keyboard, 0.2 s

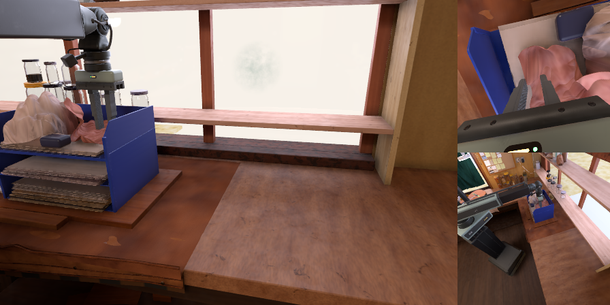R -334 212 811, 0 100 0, -97 0 23, 28. Camera 425, 0 34 94, 100 1 0

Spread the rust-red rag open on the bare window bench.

> r2
